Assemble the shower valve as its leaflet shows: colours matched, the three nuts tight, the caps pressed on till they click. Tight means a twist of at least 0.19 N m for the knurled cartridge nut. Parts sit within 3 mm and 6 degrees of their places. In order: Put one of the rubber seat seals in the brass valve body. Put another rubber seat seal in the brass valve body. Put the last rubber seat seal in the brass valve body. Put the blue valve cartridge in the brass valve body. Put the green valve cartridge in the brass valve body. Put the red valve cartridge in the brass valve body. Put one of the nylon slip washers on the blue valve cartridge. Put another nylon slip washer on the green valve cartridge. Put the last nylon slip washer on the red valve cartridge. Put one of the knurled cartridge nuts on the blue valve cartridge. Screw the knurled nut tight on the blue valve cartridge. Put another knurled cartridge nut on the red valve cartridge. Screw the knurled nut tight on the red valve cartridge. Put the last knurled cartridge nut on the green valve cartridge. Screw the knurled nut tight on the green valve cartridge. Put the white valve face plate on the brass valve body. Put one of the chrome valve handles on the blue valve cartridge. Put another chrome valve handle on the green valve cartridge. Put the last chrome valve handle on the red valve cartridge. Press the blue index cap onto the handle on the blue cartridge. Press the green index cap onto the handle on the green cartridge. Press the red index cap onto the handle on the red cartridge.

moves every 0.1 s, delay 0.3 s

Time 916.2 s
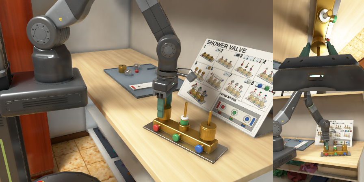C523 R525600439499600500454500411056e492457461

hold
hold
hold
hold
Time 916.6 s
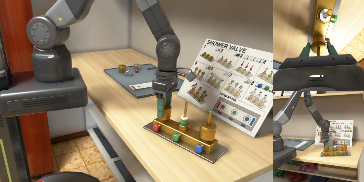C523 R525600439500600500453500411050e492457461

hold
R499499500500523500500
R499500500500547500500
R499500500500555500500
R499500500500555500500
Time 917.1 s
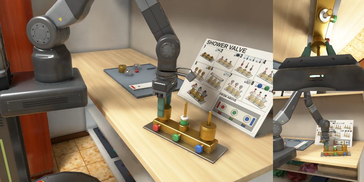C523 R525600439500600500442500418047e492457461

R498500500500556500500
R498500500500556500500
R498500500500556500500
R497500500500556500500
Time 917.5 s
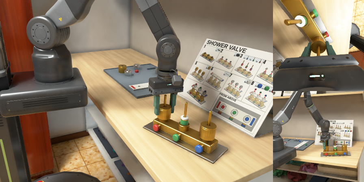C523 R526600439500600500400500498047e492457461

R497500500500556500500
R497500500500556500500
R497500500500556500500
R496500500500556500500
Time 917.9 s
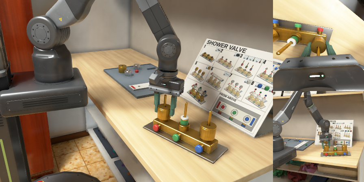C523 R526600439500600500424500565047e492457461

R496500500500556500500
R496500501500556500500
R496500501500556500500
R496500501500556500500
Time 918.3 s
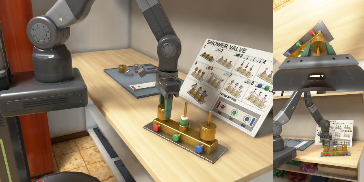C523 R526600439500600500498500600047e492457461

R496500501500555500500
R496500502500555500500
R496500502500556500500
R497500502500556500500
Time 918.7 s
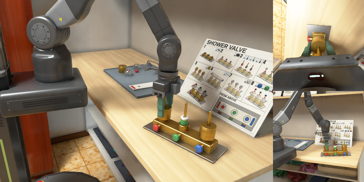C523 R526600438500600500579500561047e492457461

R497500502500556500500
R497500502500556500500
R498500502500556500500
R498500502500556500500
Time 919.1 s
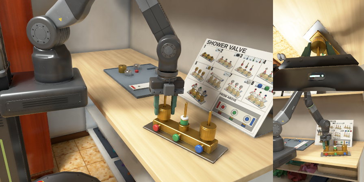C523 R526600438500600500600500493047e492457461

R498500502500556500500
R498500502500554500500
R499499502500548500500
R499499502500539500515
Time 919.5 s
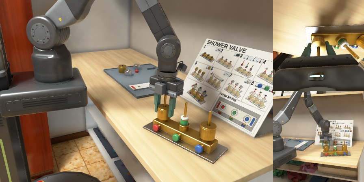C523 R525600439500600500561500421047e492457461

R499499502500522500509
R499499501500508500500
hold
hold
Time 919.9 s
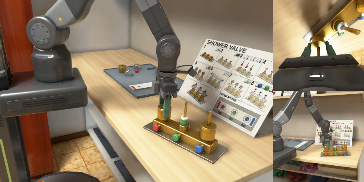C523 R525600439500600500510500400060e492457461

hold
R499500501500496500500
R499500501500477500500
R499499501500457499500
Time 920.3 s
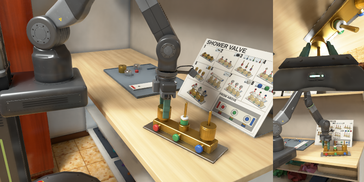C523 R525600439500600500508500400056e492457461

R498499500500447499500
R498499500500445500500
R499499500500446500500
R500499501500446500500
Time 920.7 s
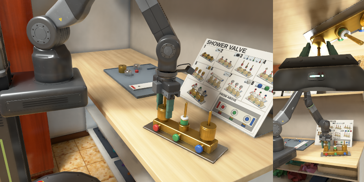C523 R525600439500600500558500419056e492457461

R499499501500446500500
R499499501500445500500
R498499500500445500500
R499499500500446499500
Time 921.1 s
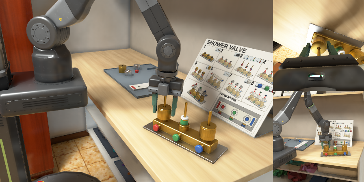C523 R525600439500600500599500486056e492457461

R499499500500446499500
R499499500500446500500
R499500501500446500500
R499500501500445500500
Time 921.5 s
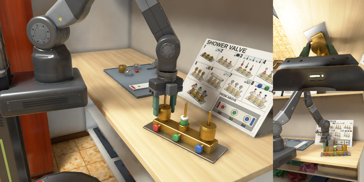C523 R525600439500600500578500563056e492457461

R499499500499445500500
R499499500499446500500
R498499501500446500500
R498499501500446500500
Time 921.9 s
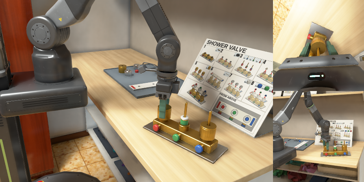C523 R525600439500600500507500600056e492458461

R499499500500446500500
R499499500500445500500
R499499500500445500500
R499499501500446499500
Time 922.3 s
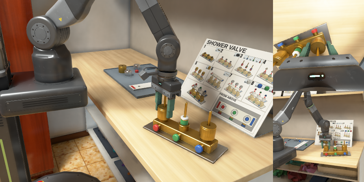C523 R525600439500600500433500574056e492457461

R499499501500446499500
R499499500500446500500
R499499500500446500500
R499500500500445500500
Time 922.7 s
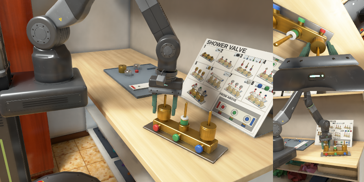C523 R525600439500600500400500502056e492457461

R499500501500445500500
R499499501500449500500
R499499500500468499500
R498499500
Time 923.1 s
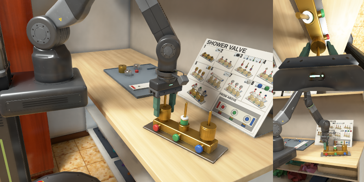C523 R525600439500600500431500428056e492458461

R498499500500499500500
R499499501500500500483
hold
hold
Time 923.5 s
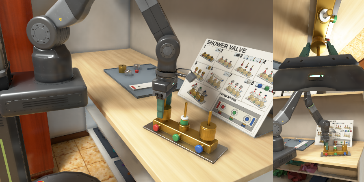C523 R525600439500600500454500411056e492457461

hold
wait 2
R499499500500523500500
R499499500500546500500
R499499500500555500500
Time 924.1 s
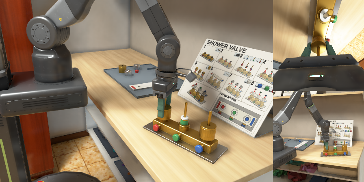C523 R525600439500600500454500411048e492457461

R499499500500555500500
R498499500500555500500
R498499500500555500500
R498499500500555500500
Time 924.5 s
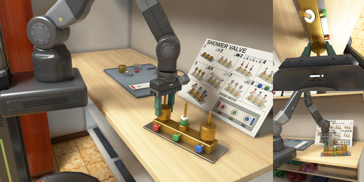C523 R526600439500600500406500466048e492457461

R497499500500555500500
R497499500500555500500
R497499500500555500500
R497499500500555500500
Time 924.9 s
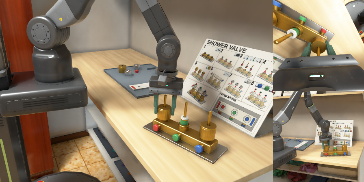C523 R526600439500600500407500537048e492457461

R496499500500555500500
R496499500501555500500
R496499501501555500500
R496499501500555500500
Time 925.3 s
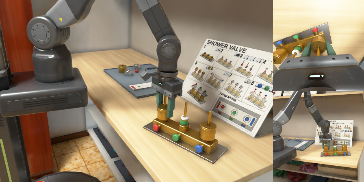C523 R526600439500600500473500596048e492458461

R496499501501555500500
R496499501501555500500
R496499502501555500500
R496499502501555500500
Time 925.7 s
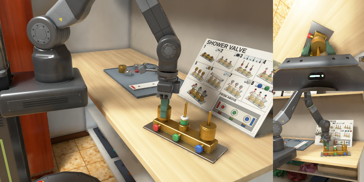C523 R526600439500600500543500590048e492458461

R497499502501555500500
R497499502501555500500
R497499502500555500500
R497499502500555500500
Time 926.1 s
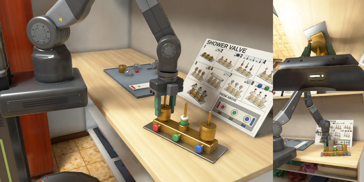C523 R526600438500600500596500529048e492458461

R498499502500554500500
R498499502500548500500
R498499502500539500514
R498499502500522500508
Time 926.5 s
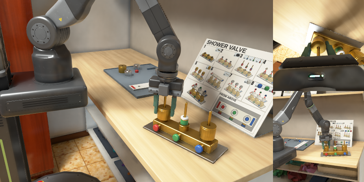C523 R525600439500600500581500442048e492458461

R499499502500508500500
hold
hold
hold
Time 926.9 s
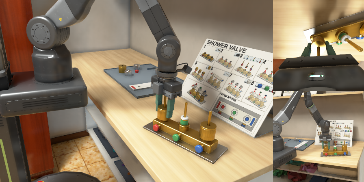C523 R525600439500600500555500416060e492458461

R498500500500497499500
R498499500500483499500
R499499500500468500500
R499499501500462500500
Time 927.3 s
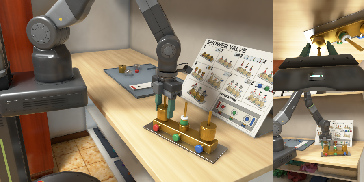C523 R525600439500600500555500416056e493458461

R499499501500463500500
R499499501500477500500
R499499500500492500500
hold
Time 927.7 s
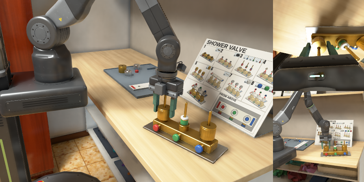C523 R525600439500600500586500449056e492458461

R499499500500500500483
hold
hold
hold
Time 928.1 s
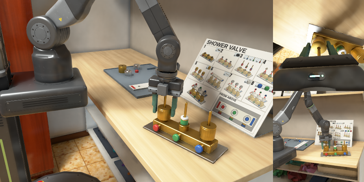C523 R525600439500600500592500462056e492458461

hold
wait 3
R498500501500510500500
R498500501500520500500
R498500501500523500500
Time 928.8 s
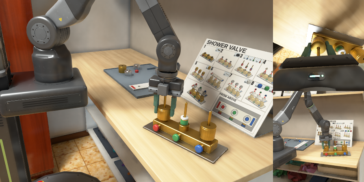C523 R526600439500600500592500461047e492458461

R498500501500524500500
R498500501500524500500
R498500501500524500500
R498500501500525500500
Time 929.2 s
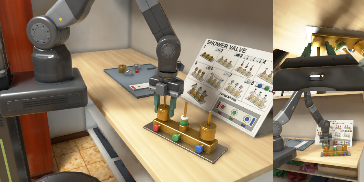C523 R526600439500600500579500439047e492458461

R498500501500524500500
R498499501500516500500
R498499501500507500500
hold
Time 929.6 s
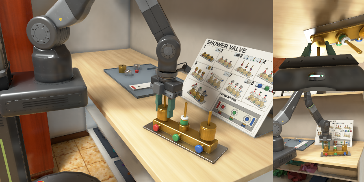C523 R526600439500600500551500414048e493458461

hold
R498499501500502500514
R498499501500502500512
hold
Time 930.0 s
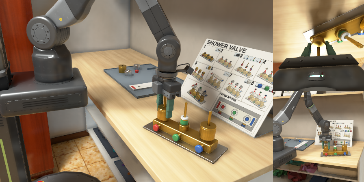C523 R526600439500600500547500412048e492458461

hold
hold
hold
hold
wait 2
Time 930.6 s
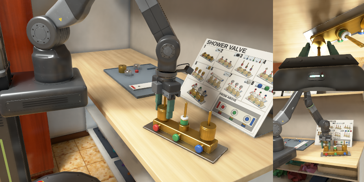C523 R525600439500600500546500411060e492458461

hold
R499484500
R500471503500499500500
R505472514500494500500
R512483528500489500500
R510491540500484500500
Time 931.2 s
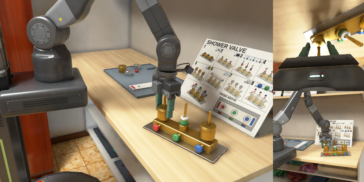C523 R526594439500600500546500411060e488454462

R502496548500482500500
R495498552500481500500
R490499553500482500500
R486500553501482500500
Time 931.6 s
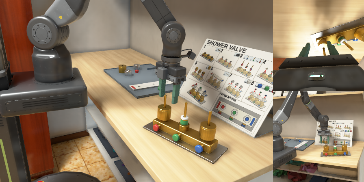C523 R530589455500600500564500423060e486451472

R483501553501481500500
R481501553501482500500
R479502552500482500500
R477502551500482500500
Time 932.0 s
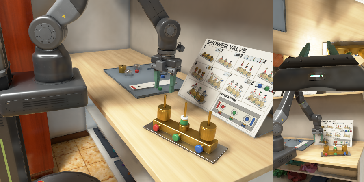C523 R526590475500600500581500441060e482449486

R477502551501483500500
R476502551501483500500
R476502550501483500500
R476502550501483500500
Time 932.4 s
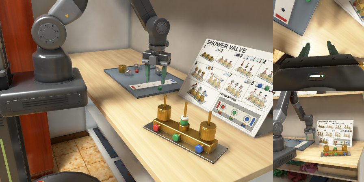C523 R517591501500600499595500468060e477449500

R475502550501483500500
R475503550501483500500
R475503549501483500500
R475503549500483500500
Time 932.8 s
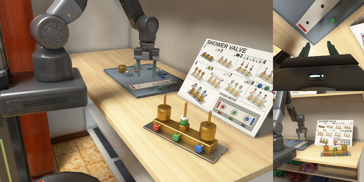C523 R508592520500600500599500490060e469449514

R475503549500483501500
R475503550501483501500
R475504549501482500500
R475504549501482500500
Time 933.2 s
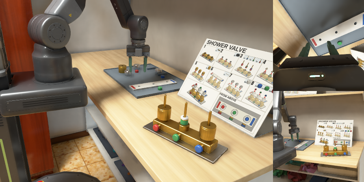C523 R497593545500600499598500519060e461451527

R476504549501483500500
R477504549500482501500
R478504550500481501500
R479505549501482500500
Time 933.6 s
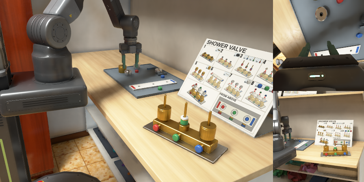C523 R488595564501600500591500541060e453456538

R481506546501483500500
R486506537501485500500
R491506527501489500500
R496504513501494500500
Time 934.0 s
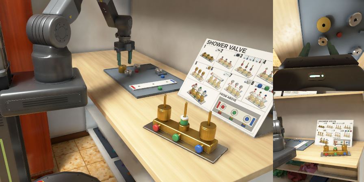C523 R479598589500600499575500567060e446462548

R498501504
hold
hold
hold
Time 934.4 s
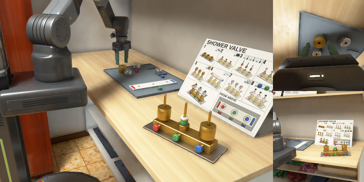C523 R477600596500600500567500574060e444466552

hold
R501498498
hold
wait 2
R501510498
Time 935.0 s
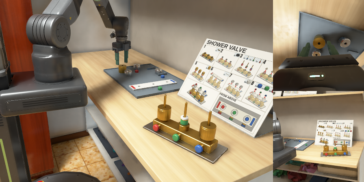C523 R477600596500600500567499574060e445466552

R502520498499500501500
R502523499
R501519499
R500510498
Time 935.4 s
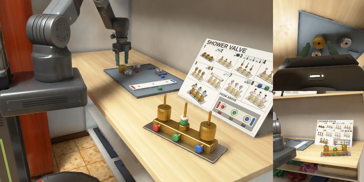C523 R477604596500600500567500574060e446469554

hold
R499499499
R499499499500500500479
hold
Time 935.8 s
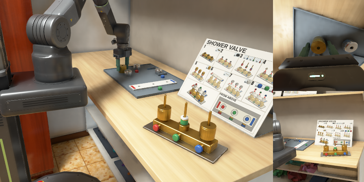C523 R478610596499600499567501574060e447473557

hold
hold
hold
hold
hold
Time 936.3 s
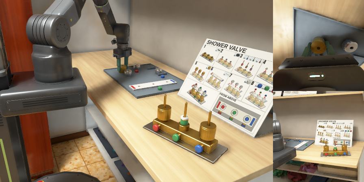C523 R478610596499600499567501574047e447473557

hold
R500485497
R500471494500501500500
R504465480501503500500
R509467465500505500500
R514475454500505500500
R516484450500505500500
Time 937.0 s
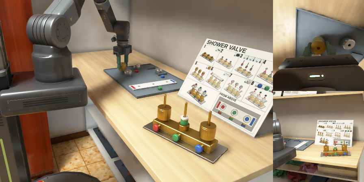C523 R478602594499600500568501573047e446465551

R518489448500504499500
R520490448499503499500
R520491448499503500500
R520492448500503500500
